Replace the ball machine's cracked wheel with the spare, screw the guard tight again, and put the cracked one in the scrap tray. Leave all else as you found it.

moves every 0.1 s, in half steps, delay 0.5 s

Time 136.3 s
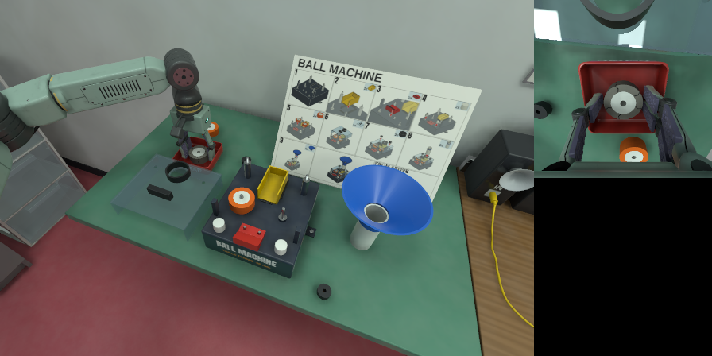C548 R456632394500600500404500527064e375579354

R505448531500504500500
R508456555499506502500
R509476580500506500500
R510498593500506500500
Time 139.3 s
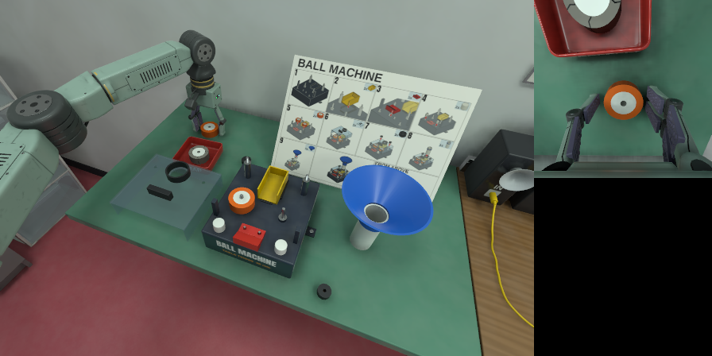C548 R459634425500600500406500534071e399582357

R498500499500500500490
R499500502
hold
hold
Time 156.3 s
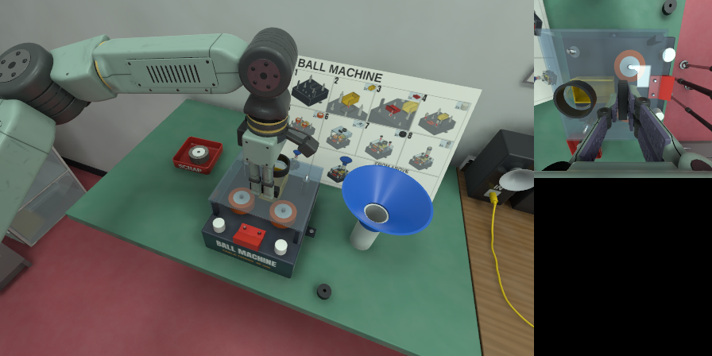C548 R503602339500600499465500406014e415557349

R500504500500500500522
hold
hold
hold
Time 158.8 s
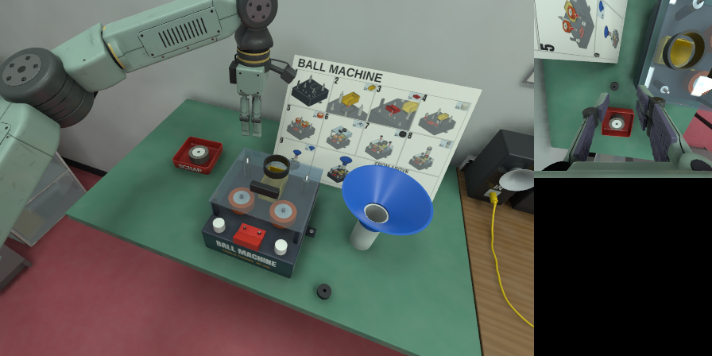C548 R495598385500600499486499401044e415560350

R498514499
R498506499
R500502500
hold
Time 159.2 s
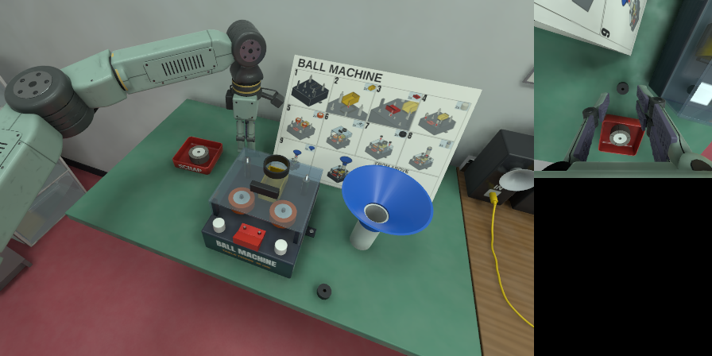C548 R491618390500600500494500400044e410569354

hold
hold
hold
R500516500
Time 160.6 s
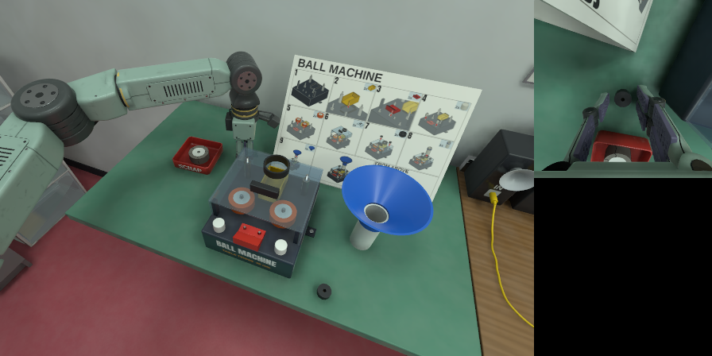C548 R490632390500600500496500400044e407575356

R500500500500500500460
R500498500500500500460
hold
R500500500
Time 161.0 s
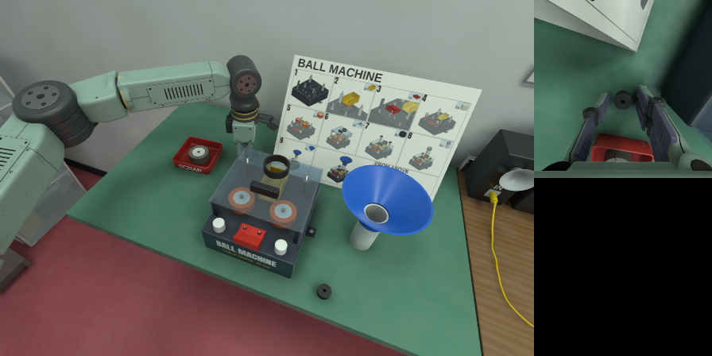C548 R490633390500600500496500400044e406576356

hold
hold
hold
hold
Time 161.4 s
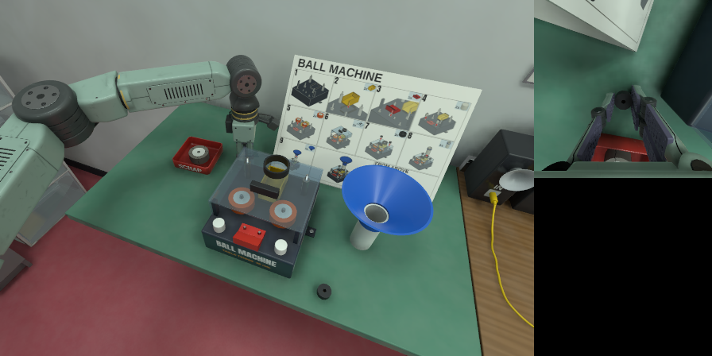C548 R490633390500600500496500400026e406576356

R500480500500490500500
R500460500500472500500
R500438500500438500500
R501430498499406502500
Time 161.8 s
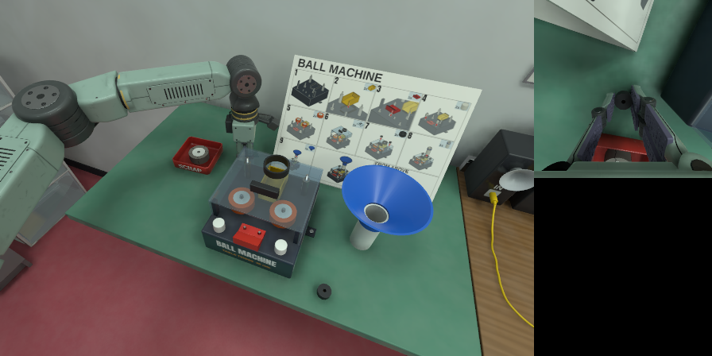C548 R490633390500600500496500400025e406576356

R501424496499388502500
R500428493500388500500
R500426486500386500500
R501428478500386500500
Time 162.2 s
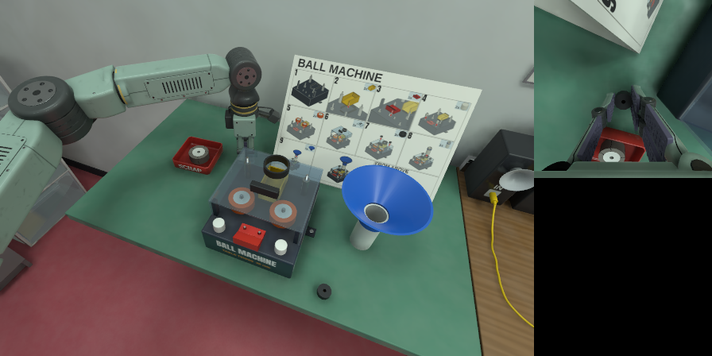C548 R490627390500600500511500401025e407574356

R503434468500388500500
R504442456500390500500e499464484
R507454446500390500500e495476489
R506470440499392502500
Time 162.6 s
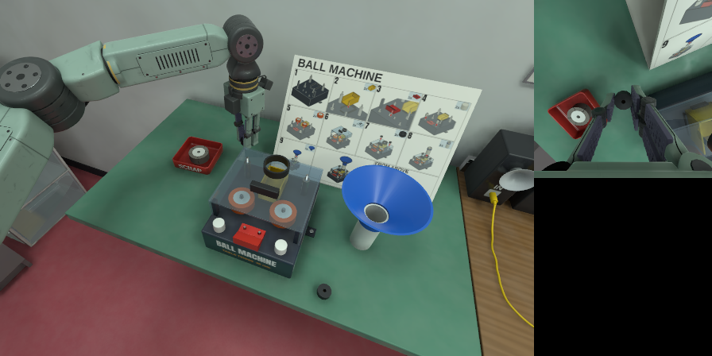C548 R490611389500600500580500440025e408564353

R507484431497388500500
R507496431498390499500
R506506443498410499500e489484492
R505508459498436499500e494514508
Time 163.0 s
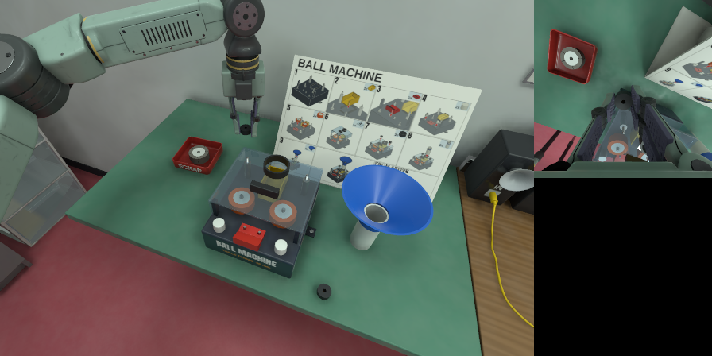C548 R491598381500600501598500518025e408554349

R502508477499462502500e498524513
R501504488499480502500e502520511
hold
hold
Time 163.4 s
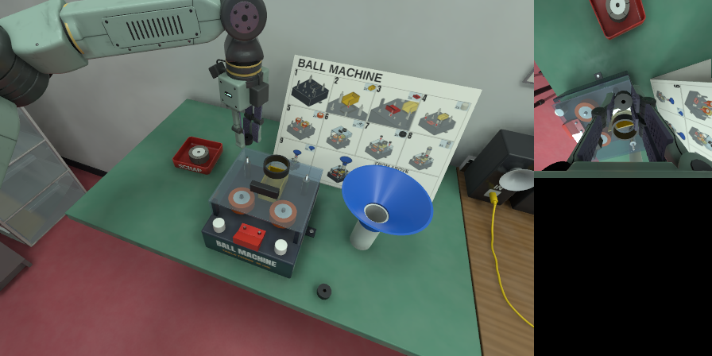C548 R493595367500600501556499583025e406547345

R500502500500500500500
hold
hold
hold
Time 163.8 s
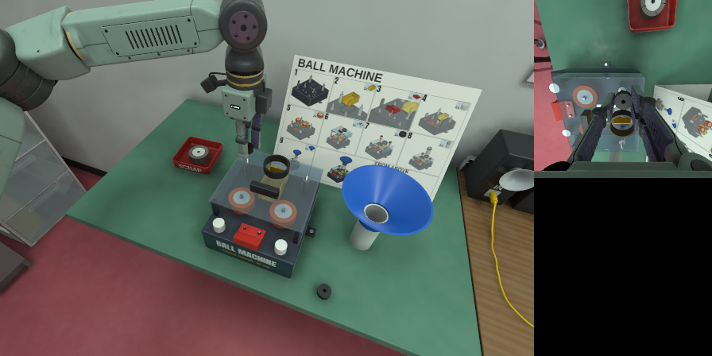C548 R493596362500600500534500594025e405550347

R500500500500494500500
R499504502500480500500
R497508500500476500500
R498510499500486500500
R500510500
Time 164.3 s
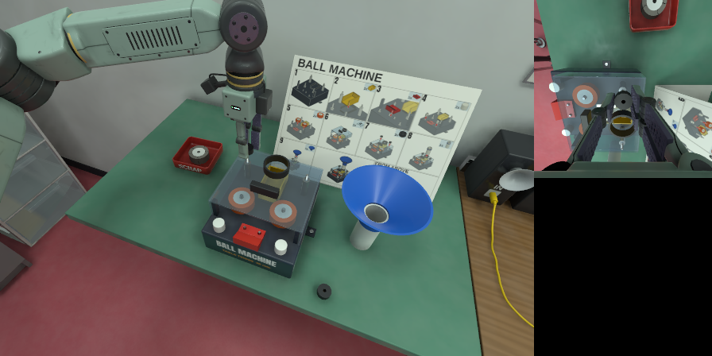C548 R493596362500600500533500594025e405550347

R500512500
R500512500
R500510500
R500508500
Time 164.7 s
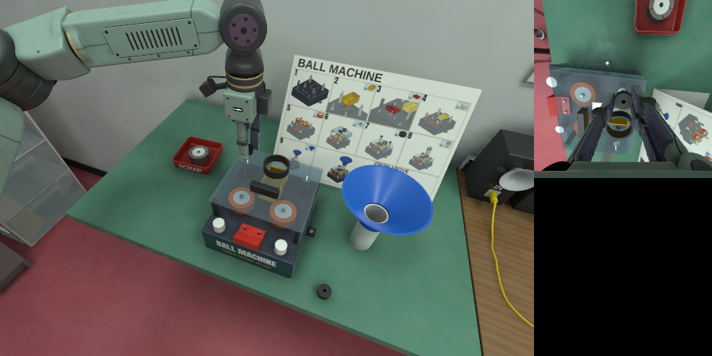C548 R493597362500600500523500597025e405550347

R500510500
hold
R500504500
R499504502
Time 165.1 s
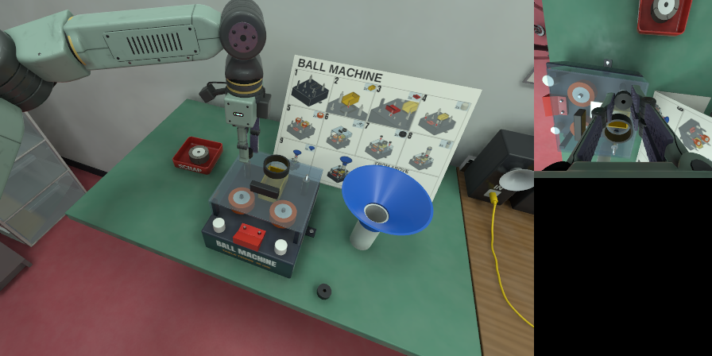C548 R493600362500600500521500598025e405550347

hold
hold
R499500502500548500500
R499500502500598500500
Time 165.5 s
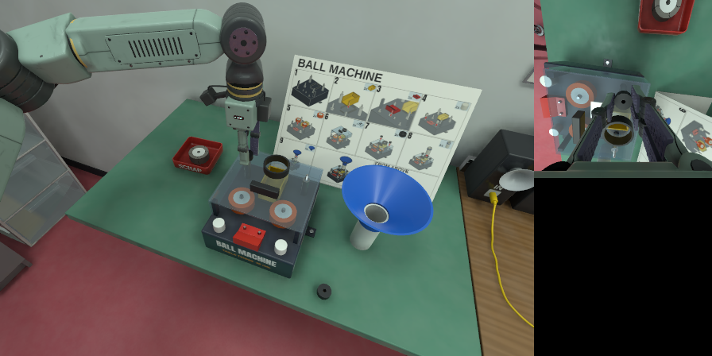C548 R493601362500600500521500598025e405551347

R499500502500620500500
R499500502500618500500
R499500502500618500500
R499500502500618500500
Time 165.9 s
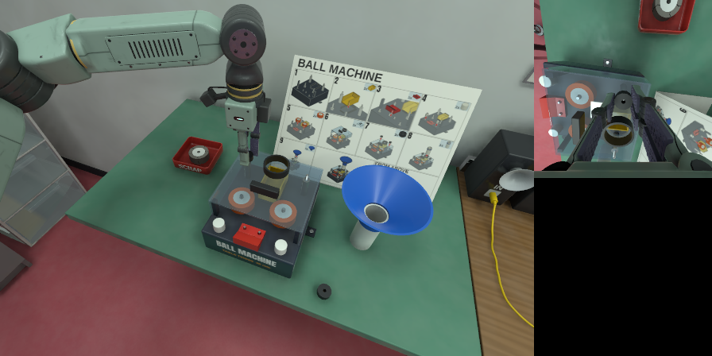C548 R493602362500600500521500598025e404551347

R500500500500620500500e508534513
R500500500500618500500
R500500500500620500500
R500500500500618500500
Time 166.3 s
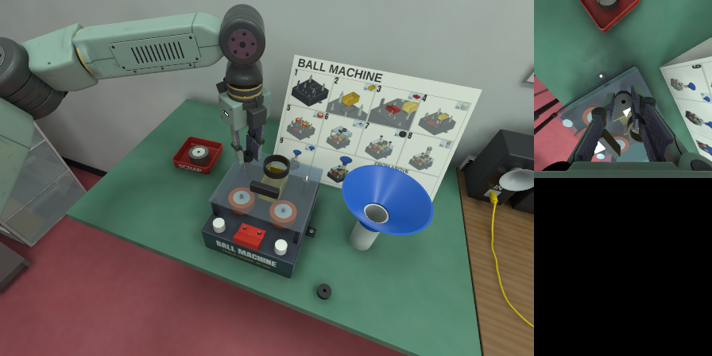C548 R493602362500600500584500554025e405556350

R500500500500618500500e502504501
R498500499500618500500e498496499
R498500499500620500500
R498500499499618502500e500500500
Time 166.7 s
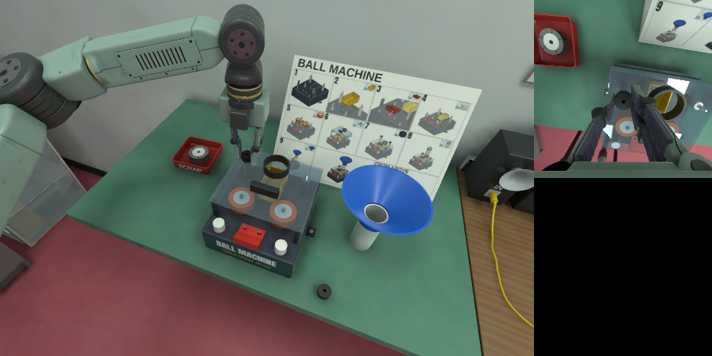C548 R493602362500600500595500470025e406563353

R498500499499620502500e497494498
R497500500500620500500
R497500500500620500500e502504501
R497500500502618501500e501494498
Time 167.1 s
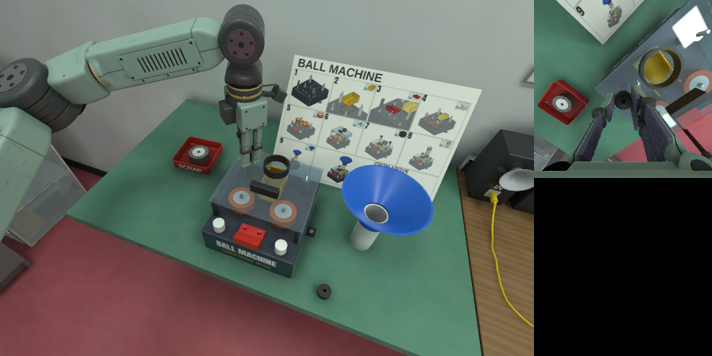C548 R493602362500600500537500407025e406565353

R497498500502616501500
R497498500500620500500e502504501
R497498500500618500500e497492498
R497498500502618501500
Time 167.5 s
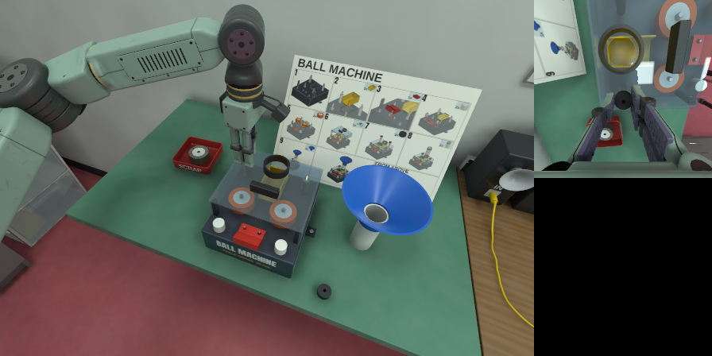C548 R493602362501600500452500412025e406565353

R496498502502618501500e500508503
R496498502500620500500e497492498
R498498503500620500500
R498498503500610500511
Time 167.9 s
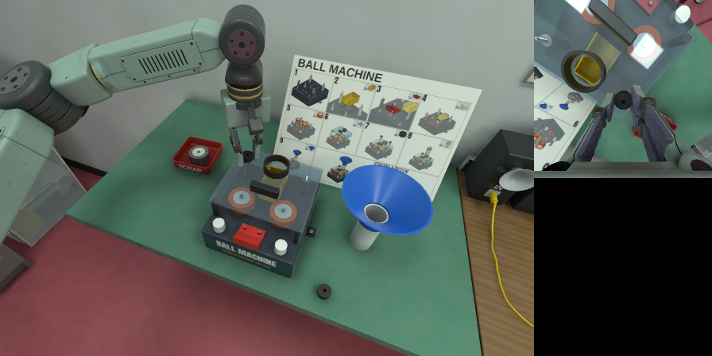C548 R493602362500600500402500481025e407566353

R499498502500570500500
R499500502500518500500
R502500501500456500500
R502500501500408500500
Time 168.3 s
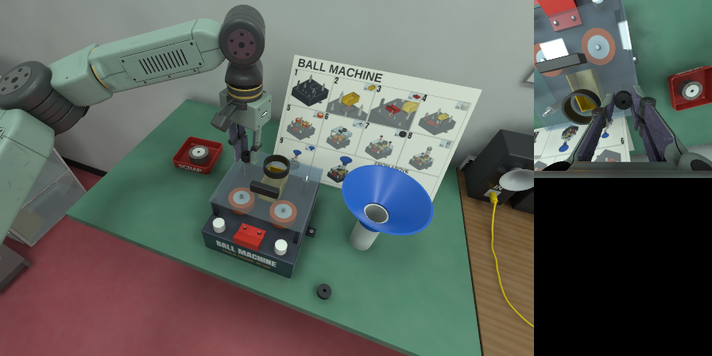C548 R493602362500600500423500563025e407565353

R501500498500388500500
R500500500500386500500
R500500500500382500500
R500500500500382500500
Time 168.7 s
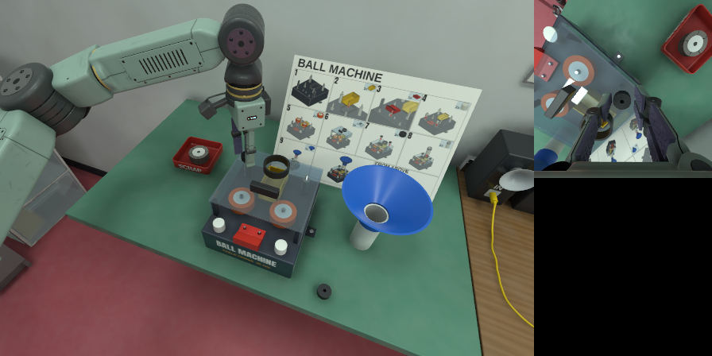C548 R493602363500600500463500593037e407567354

R500498500500384500500e492466487
R500500500500384500500
R500500500500384500500e496482492
R500500500500382500500e498498499
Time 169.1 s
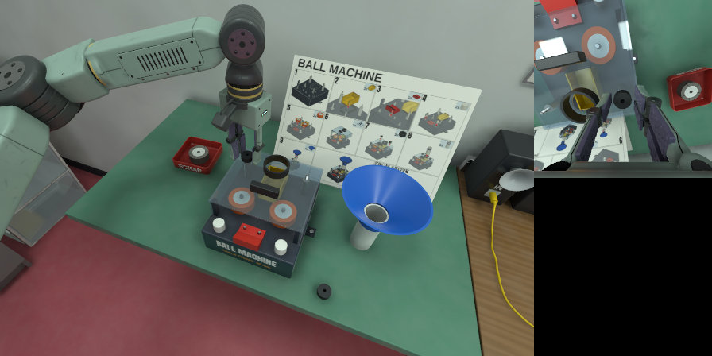C548 R493602363500600500410500543037e406563353

R499500502500384500500
R500500500500384500500e502502501
R500498500500384500500
R500500500500384500500e499504502
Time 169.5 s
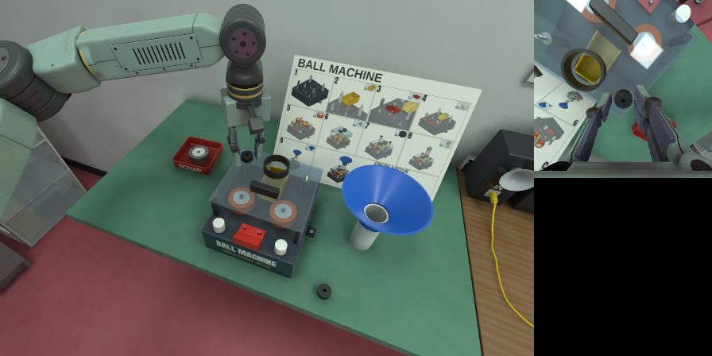C548 R493602362500600500414500449037e405556350

R500500500500384500500e499504502
R501500498500384500500e500500500
R500500500500386500500e502502501
R500500500500384500500
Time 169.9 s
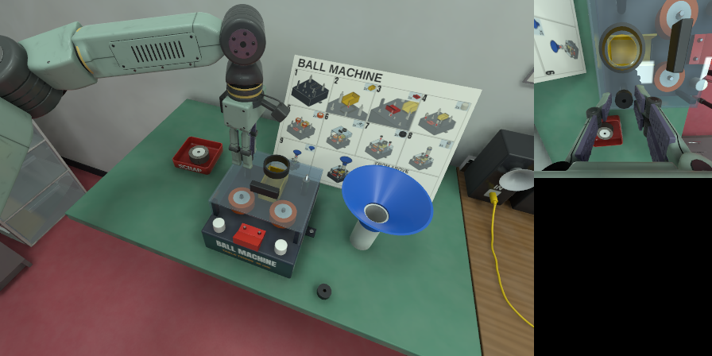C548 R493602363500600500473500404037e405556350

R500500500500382500500e499504502
R500498500500382500500
R500502500500384500500e500500500
R500500500500384500500e502504501
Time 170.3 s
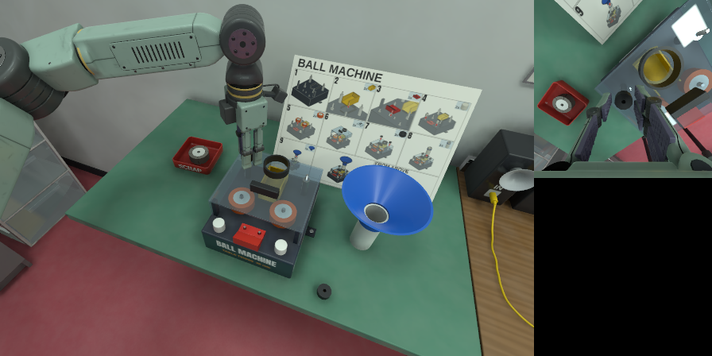C548 R493602363500600500556500417037e405556350

R500500500500384500500e500500500
R500500500499390502487e503506502
R500500500500430500500
R500502500500476500500
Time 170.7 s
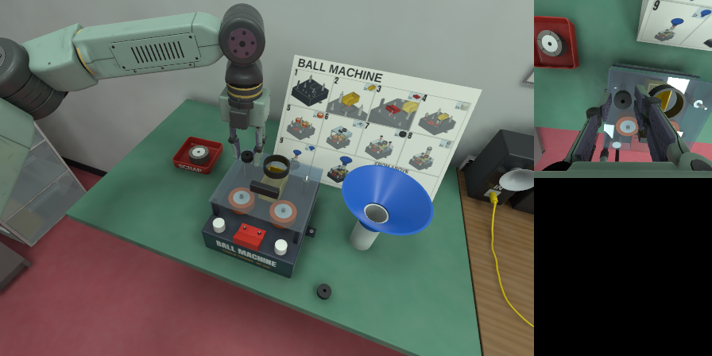C548 R493602362500600500599500489037e405555350

hold
R500500503500508500500
R500500503500548500500
R502500501500592500497
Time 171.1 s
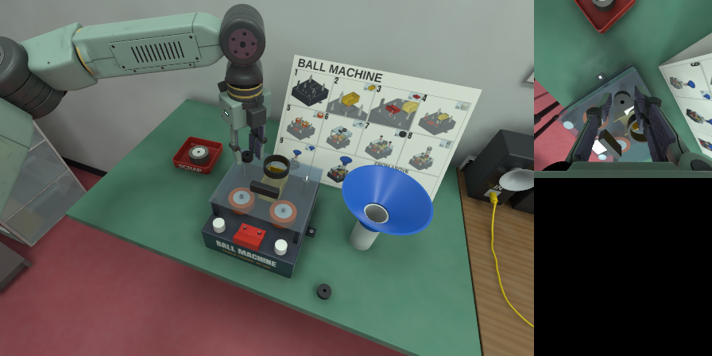C548 R493602362500600500574500567035e405556350

R502500501500614500500e505532513
R499500502500618500500
R499500502500620500500
R499500502500616500500
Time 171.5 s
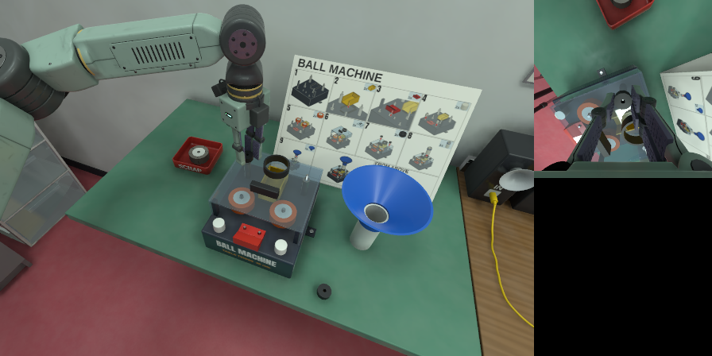C548 R493602362500600500568500573026e405556350

R499500502500616500500
R500500500500620500500e500510503
R499500502500616500500e498498499
R499500502500616500500
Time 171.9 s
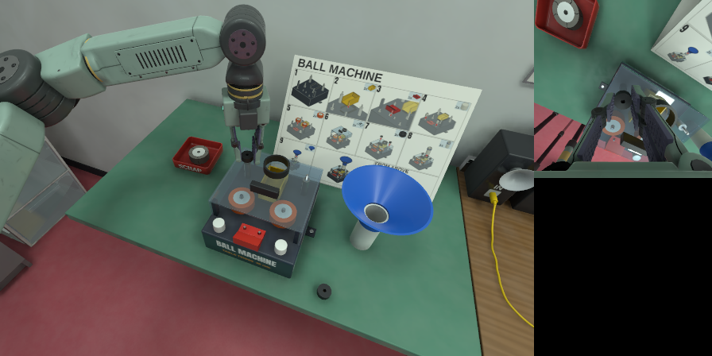C548 R493602362500600500600500506026e406562352

R499500502500616500500e502504501
R499500502500616500500e498494499
R499500502500616500500
R499500502500614500500e499506502
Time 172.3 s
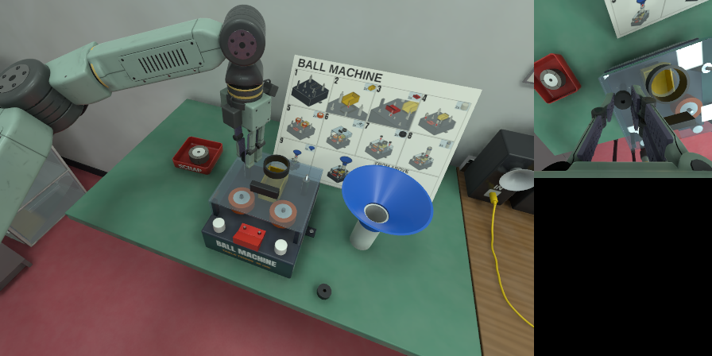C548 R493602362500600500569500428026e407565353

R499500502500618500500e501494498
R500500503500616500500
R500500503500618500500e503506502
R500500503500616500500e500492497
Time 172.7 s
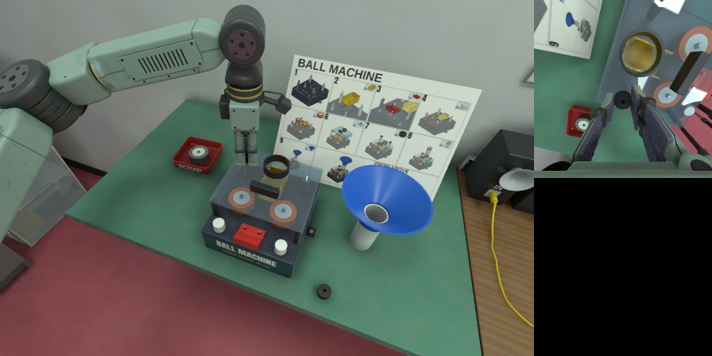C548 R493602362500600500489500401026e406565353

R500500503500616500500
R500500503500618500500
R500500503500616500500e497494498
R500500503501616498500
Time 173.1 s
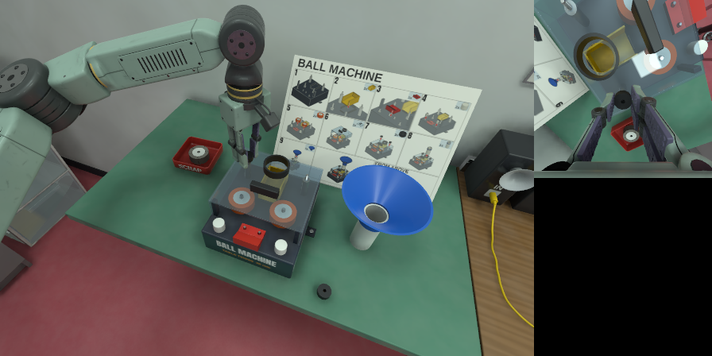C548 R493602362500600500418500443026e406565353

R500500503503618500500
R500500503500610500500
R500500503500566500500
R500500503501524498500
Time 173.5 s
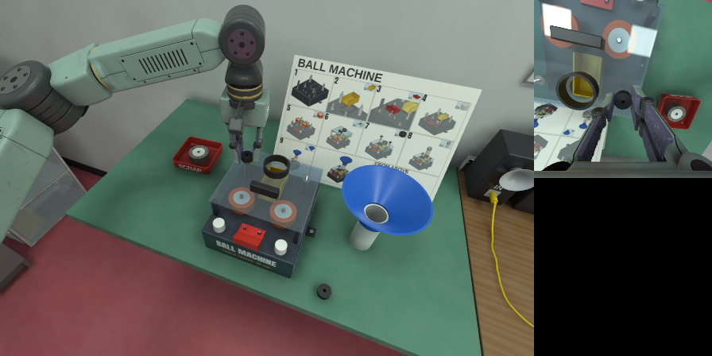C548 R493602362500600499404500526026e407566354

hold
hold
R500500500500500500500
hold
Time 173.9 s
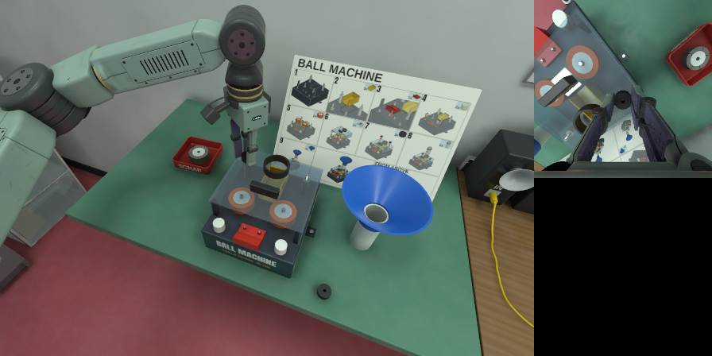C548 R493602362500600499456500590026e407567354

hold
hold
R500500500500500500510
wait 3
R500500500500496500500
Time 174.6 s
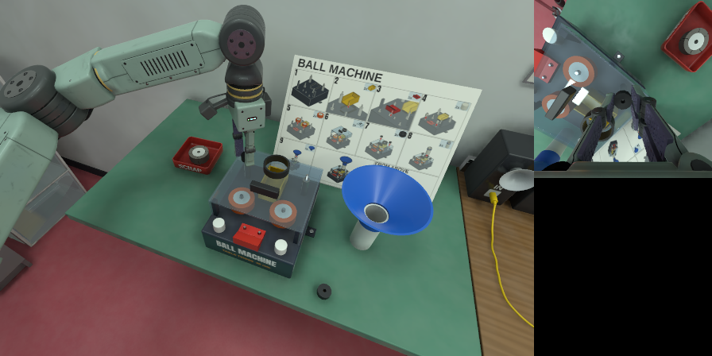C548 R493602362500600499466501594026e407568354

R500500500500458500500
R499500502502414501500
R499498502502390501500
R500498500500382500500
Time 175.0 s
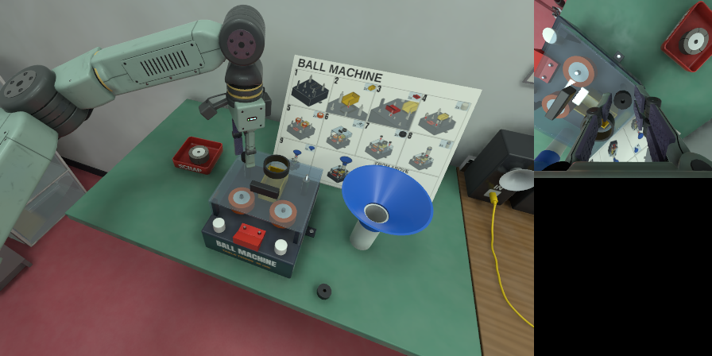C548 R493602362500600499467501594036e407568354

R500500500500382500500
R500500500500384500500
R500500500501384498500
R500500500501382498500
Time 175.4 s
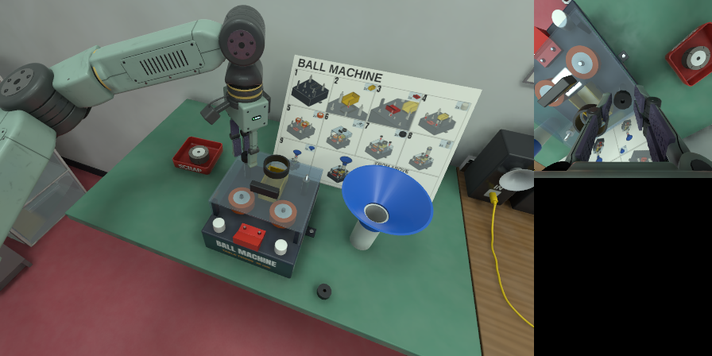C548 R493602362500600500440500580036e407566354

R500500500500382500500
R500498500498382499500
R500498500500384500500e498490496
R500500500500386500500
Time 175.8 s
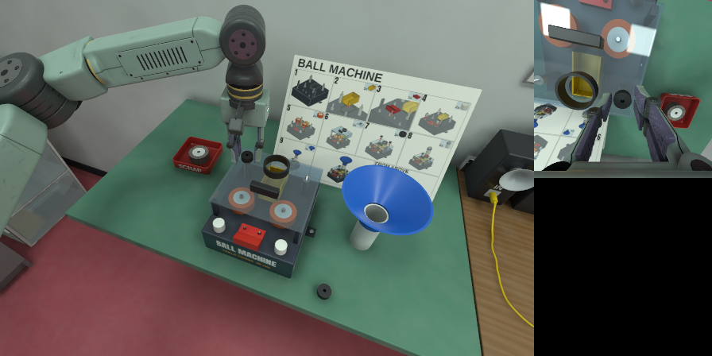C548 R493602363499600500400499506036e406562352

R502502501500384500500e500500500
R500500500500384500500e499506502
R500500500500384500500e500500500
R500500500500384500500e499504502
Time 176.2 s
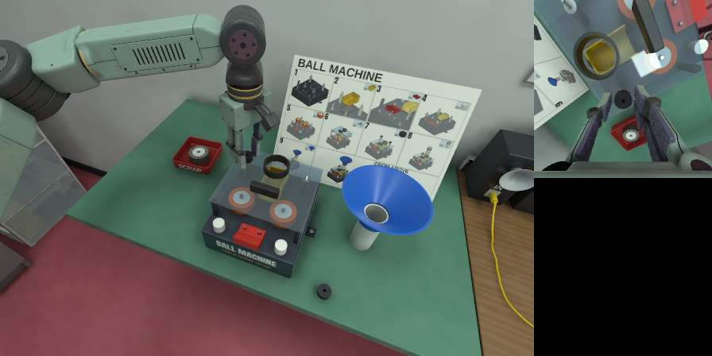C548 R493602362500600500432500427036e405556350

R500500500500384500500
R500500500500384500500e500500500
R500498500500384500500e502502501
R500500500500386500500e500500500
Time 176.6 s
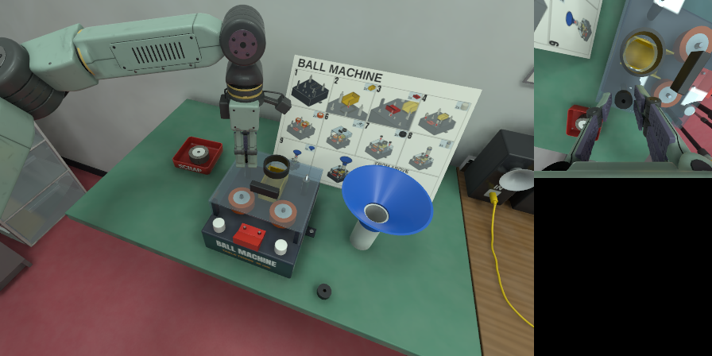C548 R493602362500600500511500401036e405556350

R500502500500382500500e500502500
R500500500500384500500
R500500500500384500500e503504502
R500498500500386500487
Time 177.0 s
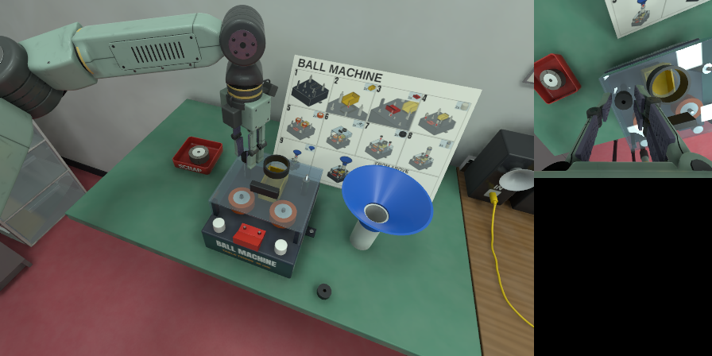C548 R493602363500600500584500445036e405556350

R500502500500420500500
R500500500500466500500
R501500498
R503500500500504500500
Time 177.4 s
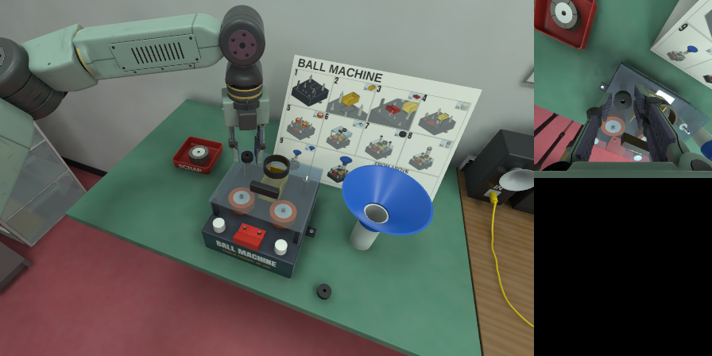C548 R493602363500600500596500527036e405555349

R503500500500540500500
R503500500500586500500
R502500501500612500500e504534515
R502500501498620499500
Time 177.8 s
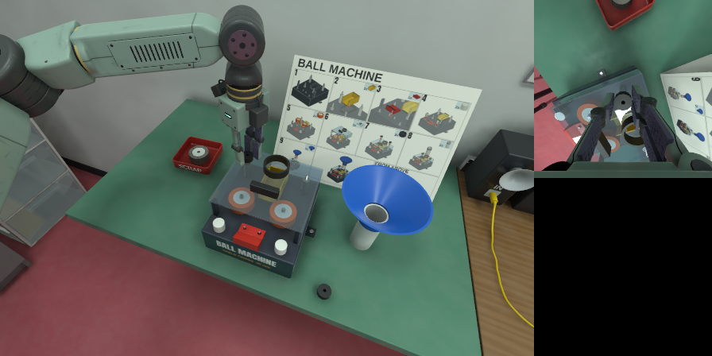C548 R493602363500600500566500575027e404554349

R502500501498618499500
R500500500500618500500
R500500500501618498500
R500500500500618500500
